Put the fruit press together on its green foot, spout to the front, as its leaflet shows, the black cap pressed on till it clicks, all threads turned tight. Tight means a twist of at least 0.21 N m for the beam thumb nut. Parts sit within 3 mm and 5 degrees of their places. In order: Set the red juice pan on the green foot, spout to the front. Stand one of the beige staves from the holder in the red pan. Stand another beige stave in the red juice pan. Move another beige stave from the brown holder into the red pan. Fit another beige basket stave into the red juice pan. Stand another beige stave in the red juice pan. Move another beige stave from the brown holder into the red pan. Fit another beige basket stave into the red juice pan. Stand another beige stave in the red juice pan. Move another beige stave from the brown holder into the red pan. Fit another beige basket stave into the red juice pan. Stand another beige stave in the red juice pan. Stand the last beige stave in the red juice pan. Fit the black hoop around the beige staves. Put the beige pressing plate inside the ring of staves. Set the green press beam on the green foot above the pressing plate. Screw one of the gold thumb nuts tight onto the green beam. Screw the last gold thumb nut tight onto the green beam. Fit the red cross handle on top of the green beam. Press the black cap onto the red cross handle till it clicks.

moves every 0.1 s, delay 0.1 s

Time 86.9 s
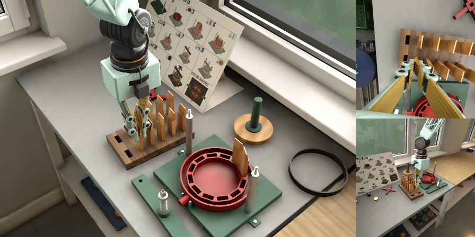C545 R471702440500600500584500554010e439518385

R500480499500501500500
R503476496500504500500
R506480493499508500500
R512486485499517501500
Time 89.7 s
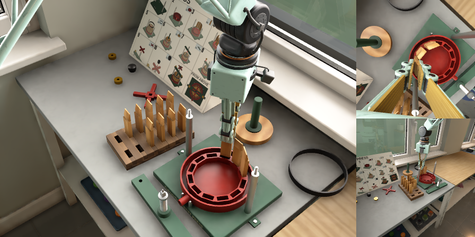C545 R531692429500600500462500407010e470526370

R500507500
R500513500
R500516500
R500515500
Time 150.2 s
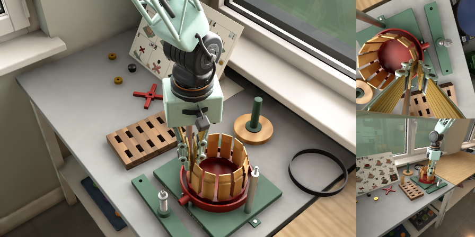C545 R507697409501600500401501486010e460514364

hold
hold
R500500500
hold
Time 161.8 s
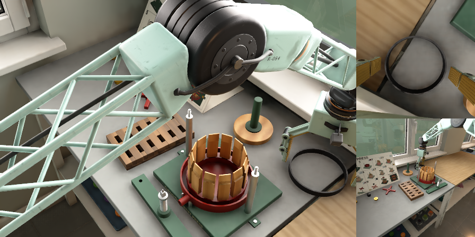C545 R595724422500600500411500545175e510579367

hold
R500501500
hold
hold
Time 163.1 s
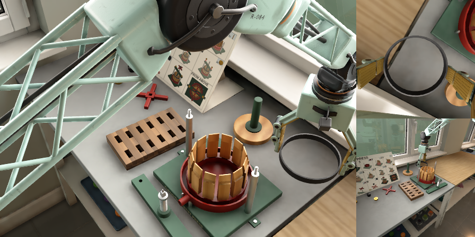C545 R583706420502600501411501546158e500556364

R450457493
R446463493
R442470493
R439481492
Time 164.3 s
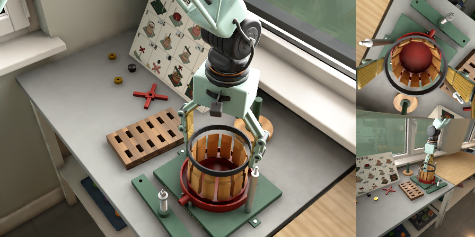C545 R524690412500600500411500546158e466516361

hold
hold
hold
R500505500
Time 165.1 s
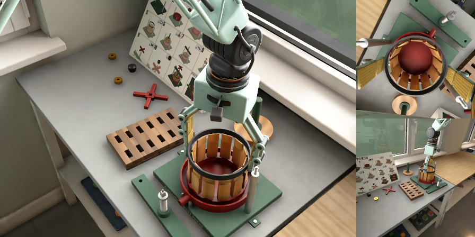C545 R524693412499600500411500546158e468519362

R500512500
R500506500
hold
hold
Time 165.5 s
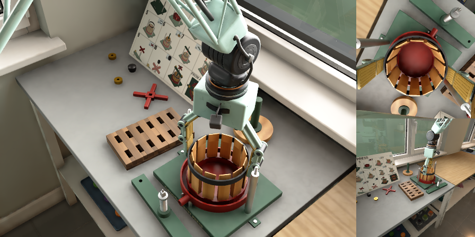C545 R524698412499600500411500546158e470521364

R500500500
hold
hold
hold
R500499500
hold
hold
hold
R500500500500500500512
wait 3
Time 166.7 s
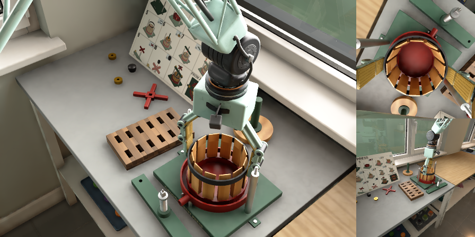C545 R524698412500600500411500546166e470521364

hold
hold
R500498500
R500489500
R501477501
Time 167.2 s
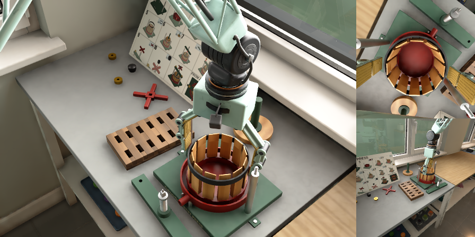C545 R524698412499600500411500546171e470521364

R503462503500499500500
R507456506
R514461512500498501500
R523474520500497501460
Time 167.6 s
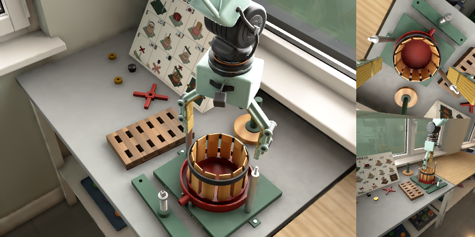C545 R526684413500600500411500545171e464514359

R533490530499495501460
R539500539499494500460
R539507546500494499460
R536507549501494499460
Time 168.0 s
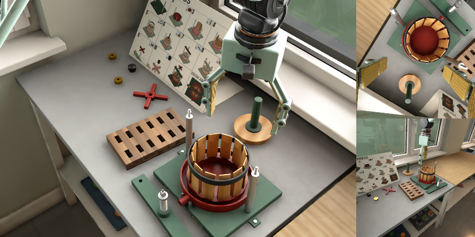C545 R540677428498600499408499538144e469520363

R530506553501494499460
R526508556501494498460
R519509554502494498460
R515511547502495498460
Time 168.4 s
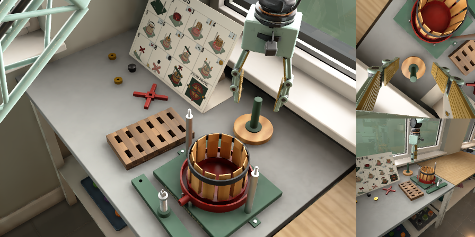C545 R552679450498600498405499530086e477539377

R510517533502496498465
R505518520
R502511508
hold
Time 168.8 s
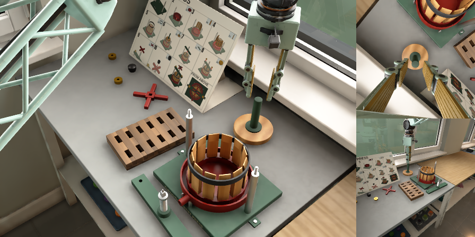C545 R556685463499600498403499525044e480554386

hold
hold
R500513500
R500524500
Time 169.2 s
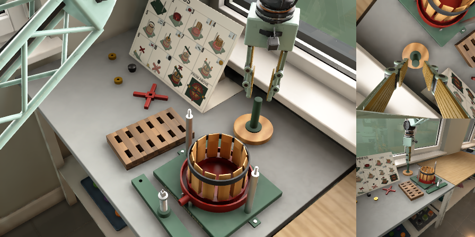C545 R556685463500600500403500525044e480553386

R501529500
R501523500
R500514500
R500506500500500499466
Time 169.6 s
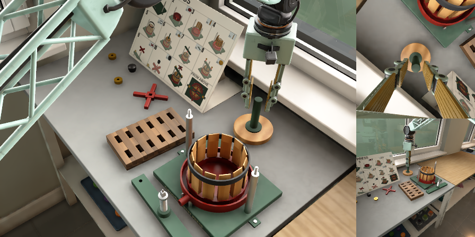C545 R556696463499600500403499525044e482558388

hold
hold
hold
hold
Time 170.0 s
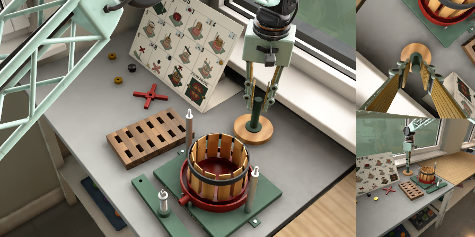C545 R556697463500600500403500525024e482558388

hold
R500498500
R500488500
R499474500
R498456498
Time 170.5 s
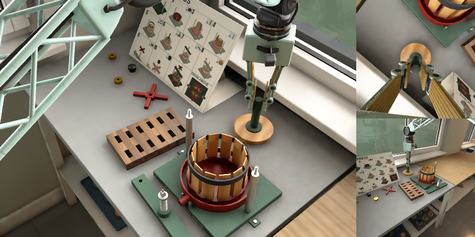C545 R556696463500600500403500525023e482558388

R496446494
R490443484
R484446474
R478455464500500501500
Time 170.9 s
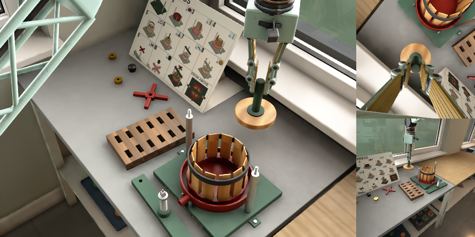C545 R554675460501600500403501525023e477544382

R473464457
R470472452
R468476450
R467482449
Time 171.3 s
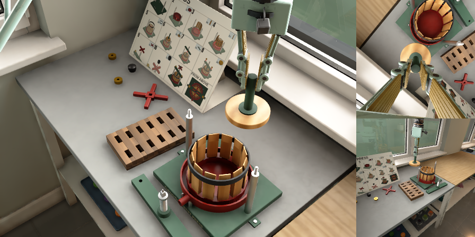C545 R545661445502600502403501525023e466521367

R467489448
R469498451
R473505458
R482513473
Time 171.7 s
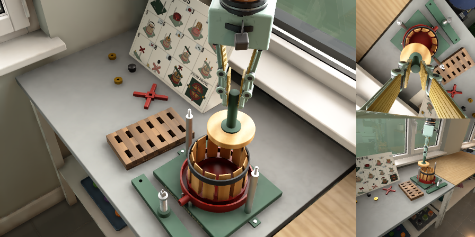C545 R531655423502600502403501525023e456504353

R491516486
R497513495
hold
hold
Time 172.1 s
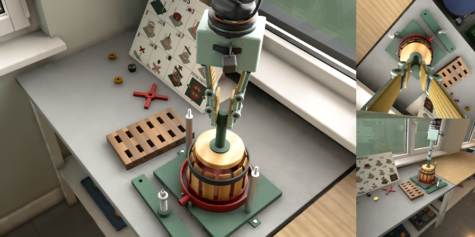C545 R524661412500600500403500525023e455503351

hold
R500502500
R500506501501500499500
R500513501
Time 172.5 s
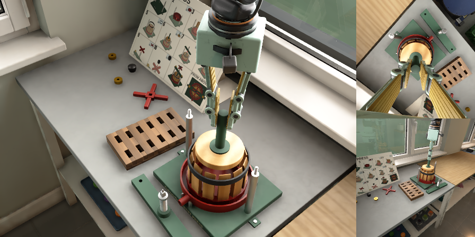C545 R524661412500600500403500525023e455503351

R500519500
R500527500
R499532499
R500532500
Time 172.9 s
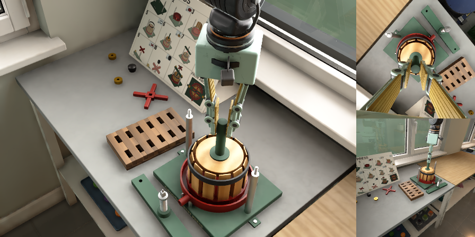C545 R524670412501600501403500525023e458506353

R500531500
R500529500
R500526500
R500519500
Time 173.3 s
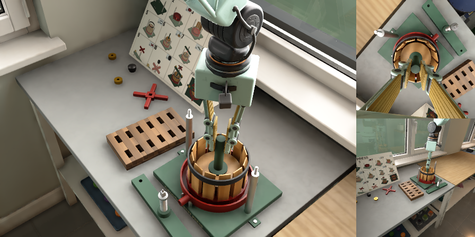C545 R524683412501600501403500525023e464513359

R499514499
R500507500
R500502500
hold
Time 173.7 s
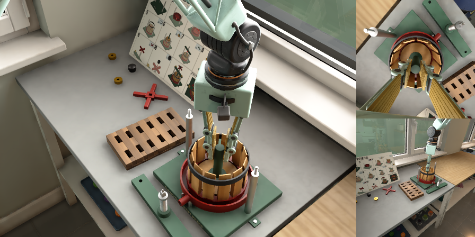C545 R524691412501600501403500525023e466516361

hold
R500499500
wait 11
R500500500500500500513
hold
hold
hold
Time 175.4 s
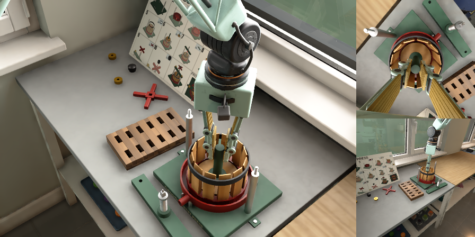C545 R524691412501600501403500525024e466516361

hold
hold
R500499500
R500490500
R500479500
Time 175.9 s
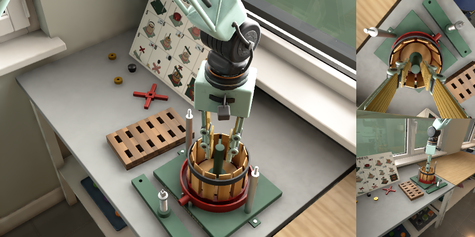C545 R524690412501600501403500525037e466516361

R499474499500498500500
R498476498500495500500
R493482496499486501500
R487488492499476501500
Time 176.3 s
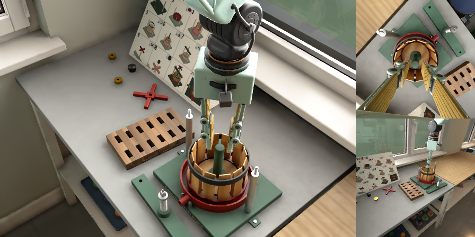C545 R524680412501600501402501520037e462511357

R484495490499468500500
R481497487500463500508
R480501486500460500500
R480503486499460500500
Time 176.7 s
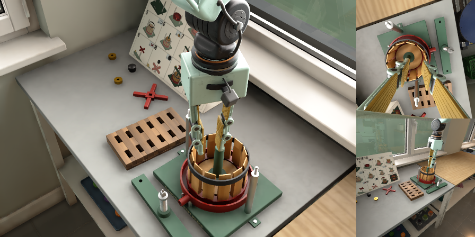C545 R517678408501600501403501477037e457506354

R479504487499460501500
R479505487499460501500
R480505486499460501500
R480506486499460501500
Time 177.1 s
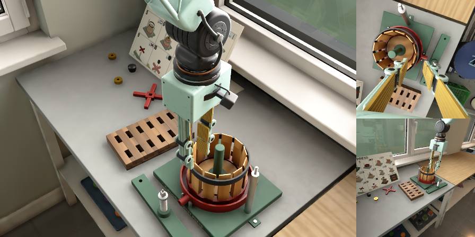C545 R508680401501600501439502421045e454502351

R480507487499460500500
R479508487499460500500
R479508487499460501500
R481509486499460501500
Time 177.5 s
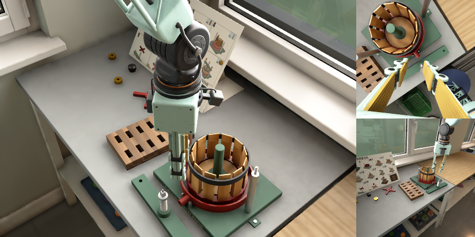C545 R499683395501600501495501400045e451500350

R482510487499463501500
R483511488499466501500
R487513491499474501500
R491512495500483500500
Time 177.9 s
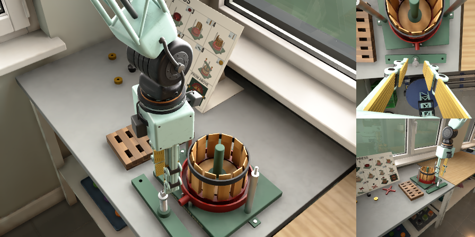C545 R491687390500600500547500412045e449499350

R495508497500492500500
hold
hold
hold
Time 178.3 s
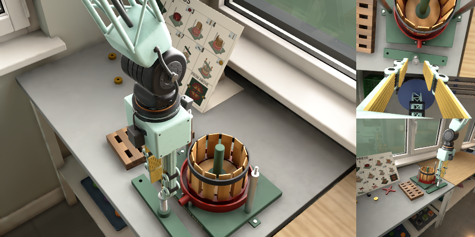C545 R489690389501600501557500418045e450500351

R500510500
R500521500
R501529501
R500530500
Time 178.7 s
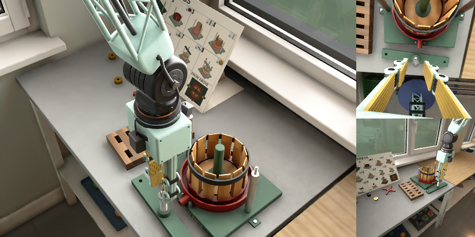C545 R490696389500600500556500417045e453503354

R500527500500500500500
R500522500
R500512500
R499505499500500500466
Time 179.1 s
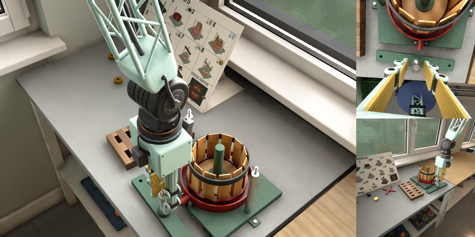C545 R490707389500600500556500417045e460511360

hold
R500500500
hold
hold
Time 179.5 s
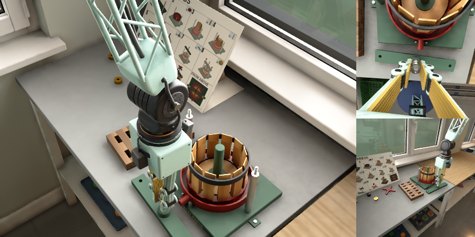C545 R489707389500600500556500417022e460512361

hold
R500498500
R500488500
R500475500
R500458500
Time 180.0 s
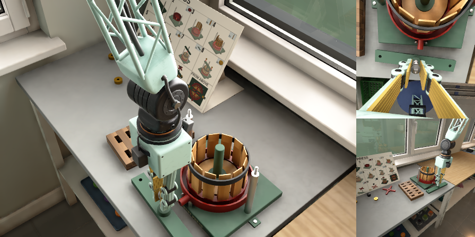C545 R489705389499600500556500417022e460511360

R501445501
R500438500
R502438501
R509441506
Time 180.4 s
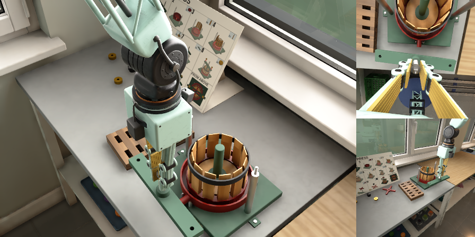C545 R489682389500600500556500417022e448498349

R518444512500499500500
R530453520500498500500
R540463526500498500500
R546473531500498500500
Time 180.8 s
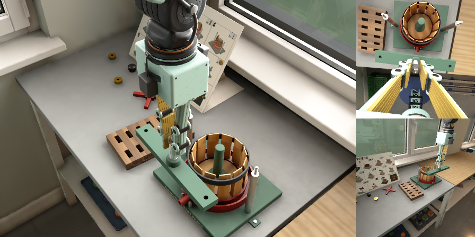C545 R499660395500600500558500418022e439490340

R547480532501497499500
R545487530502497498500
R540493526
R528502518502499498500
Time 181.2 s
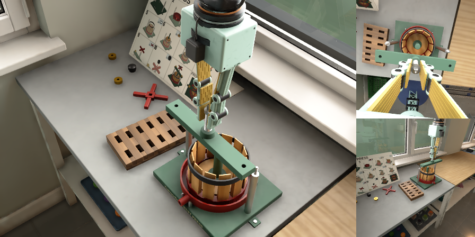C545 R518653408498600499561500421022e448497345

R516508511
R507507504
hold
hold
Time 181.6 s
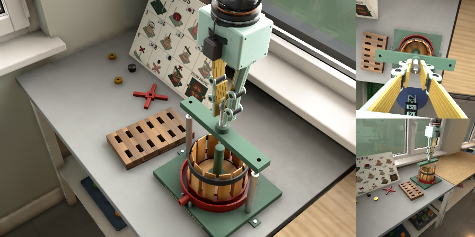C545 R525656412499600500562501421022e454502349

hold
hold
hold
R499499500499500501500
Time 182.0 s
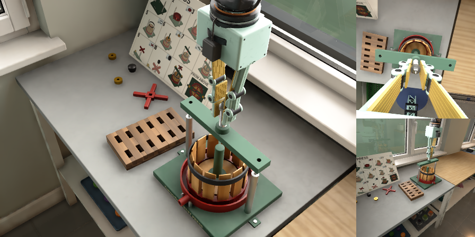C545 R524656412499600500562501421022e454501349

R498501499498500501500
R499502500
R499503500500500500500
R500506500
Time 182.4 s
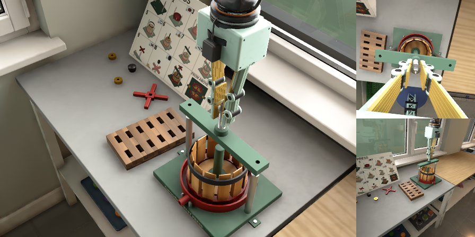C545 R524658412498600498562500421022e455503351

R500510500
R500511500
R500510499
R500505499
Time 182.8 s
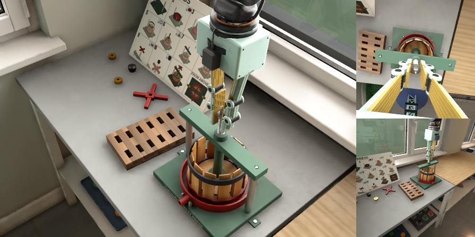C545 R524663412498600499562500421022e456504352

hold
R499500500
hold
R500497500
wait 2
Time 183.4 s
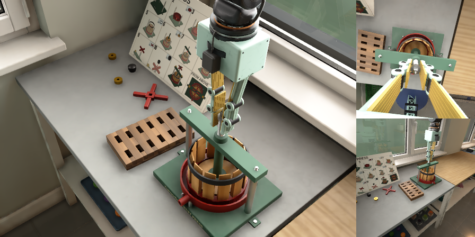C545 R524664412498600499562500421022e457505352

hold
hold
R500497500500500500516
R500500500
hold
